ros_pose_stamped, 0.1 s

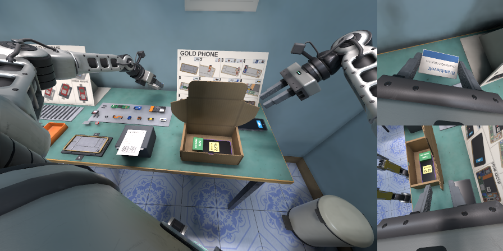R 556 -18 212, -25 59 -77, 92 39 0, 36. L 603 512 108, 67 -5 -74, -8 -100 0, 76. Base. Head 28 48. Camera 110 38 484, 59 32 -74, 48 -88 0
right_pose: {position: {x: 0.5563, y: -0.0179, z: 0.2123}, orientation: {x: -0.519, y: -0.783, z: -0.188, w: 0.286}}
right_gripper: {position: 0.0362}
left_pose: {position: {x: 0.6032, y: 0.5123, z: 0.1080}, orientation: {x: 0.931, y: -0.037, z: 0.362, w: 0.014}}
left_gripper: {position: 0.0758}
base: {forward: 0.0000, left: 0.0000, turn_left: 0.000}
head: {pan: 0.496, tilt: 0.829}

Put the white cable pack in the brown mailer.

right_pose: {position: {x: 0.5561, y: -0.0179, z: 0.2127}, orientation: {x: -0.519, y: -0.783, z: -0.188, w: 0.285}}
left_pose: {position: {x: 0.5688, y: 0.4807, z: 0.1112}, orientation: {x: 0.933, y: -0.080, z: 0.349, w: 0.034}}
left_gripper: {position: 0.0684}
base: {forward: -0.0001, left: 0.0000, turn_left: 0.000}
